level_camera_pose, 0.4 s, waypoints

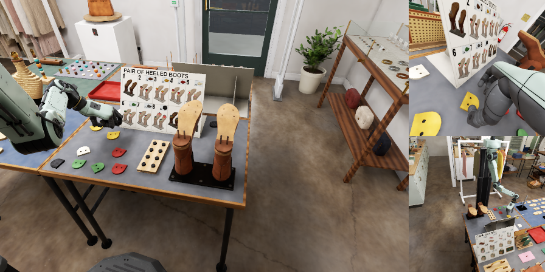R -445 649 833, -2 98 17, 99 0 12, 37, tips 20 18 137, 20 95 139, 8 53 90, -13 48 80. Base. Camera 714, 0 65 76, 100 -1 0
R389662458498598517599500512037t500500500i500500500m500500500r500500500 B500500500

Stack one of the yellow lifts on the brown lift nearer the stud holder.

R389668458498598518599500511037
